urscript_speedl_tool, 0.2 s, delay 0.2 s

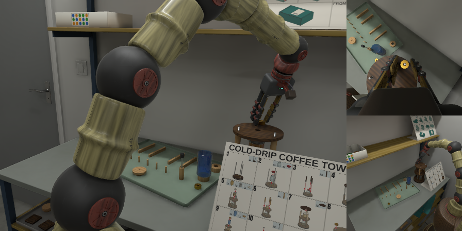R 331 282 961, -11 90 42, 97 0 25, 39. Base. Camera 1397, 1 28 96, 100 -2 0

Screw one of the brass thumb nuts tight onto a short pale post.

speedl(in_tool([0.000, 0.002, 0.001, 0.00, 0.00, 0.00]), a=5)
rq_move(255)
set_base([0.000, 0.000, 0.00])
